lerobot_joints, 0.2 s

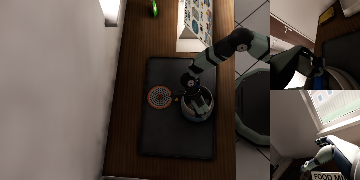R joints 149 21 -7 111 -58 12 25, 553 -108 1154, 13 97 -20, 99 -12 8, 81, tips 13 -10 103, 18 89 104, 3 90 105, -11 90 102. L joints 127 -5 -10 89 35 -56 99, 466 366 918, 0 1 -100, 65 -76 -1, 11, tips 15 -22 91, 15 -54 92, 6 -37 56, -8 -34 50. Torso joints 697. Base. Camera 494 952 2463, 16 -40 -90, -99 -11 -13
{"right_j1.pos": 149.0, "right_j2.pos": 20.6, "right_j3.pos": -7.2, "right_j4.pos": 111.3, "right_j5.pos": -58.0, "right_j6.pos": 12.1, "right_j7.pos": 24.8, "right_grip.pos": 100, "right_thumb_x.pos": 12.5, "right_thumb_y.pos": -10.3, "right_thumb_z.pos": 103.3, "right_index_x.pos": 17.8, "right_index_y.pos": 89.0, "right_index_z.pos": 104.3, "right_middle_x.pos": 3.3, "right_middle_y.pos": 89.6, "right_middle_z.pos": 105.3, "right_ring_x.pos": -10.6, "right_ring_y.pos": 89.9, "right_ring_z.pos": 102.2, "left_j1.pos": 127.3, "left_j2.pos": -4.6, "left_j3.pos": -10.5, "left_j4.pos": 89.4, "left_j5.pos": 35.3, "left_j6.pos": -56.3, "left_j7.pos": 99.1, "left_grip.pos": 14, "left_thumb_x.pos": 15.4, "left_thumb_y.pos": -22.0, "left_thumb_z.pos": 90.9, "left_index_x.pos": 14.5, "left_index_y.pos": -54.1, "left_index_z.pos": 91.9, "left_middle_x.pos": 5.6, "left_middle_y.pos": -37.1, "left_middle_z.pos": 55.8, "left_ring_x.pos": -8.3, "left_ring_y.pos": -33.7, "left_ring_z.pos": 50.4, "t1.pos": 696.7, "forward.pos": 0.0, "left.pos": 0.0, "turn_left.pos": 0.0}

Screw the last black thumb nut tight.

{"right_j1.pos": 148.9, "right_j2.pos": 20.6, "right_j3.pos": -7.1, "right_j4.pos": 111.3, "right_j5.pos": -58.0, "right_j6.pos": 12.1, "right_j7.pos": 24.9, "right_grip.pos": 100, "right_thumb_x.pos": 12.5, "right_thumb_y.pos": -10.3, "right_thumb_z.pos": 103.3, "right_index_x.pos": 17.8, "right_index_y.pos": 89.0, "right_index_z.pos": 104.3, "right_middle_x.pos": 3.3, "right_middle_y.pos": 89.6, "right_middle_z.pos": 105.3, "right_ring_x.pos": -10.6, "right_ring_y.pos": 89.9, "right_ring_z.pos": 102.2, "left_j1.pos": 133.8, "left_j2.pos": -8.3, "left_j3.pos": -11.1, "left_j4.pos": 104.1, "left_j5.pos": 28.3, "left_j6.pos": -33.7, "left_j7.pos": 84.3, "left_grip.pos": 0, "left_thumb_x.pos": 14.5, "left_thumb_y.pos": -32.8, "left_thumb_z.pos": 85.9, "left_index_x.pos": 16.7, "left_index_y.pos": -41.1, "left_index_z.pos": 84.8, "left_middle_x.pos": 5.7, "left_middle_y.pos": -37.1, "left_middle_z.pos": 53.8, "left_ring_x.pos": -8.3, "left_ring_y.pos": -34.7, "left_ring_z.pos": 48.4, "t1.pos": 696.7, "forward.pos": 0.0, "left.pos": 0.2, "turn_left.pos": 0.0}
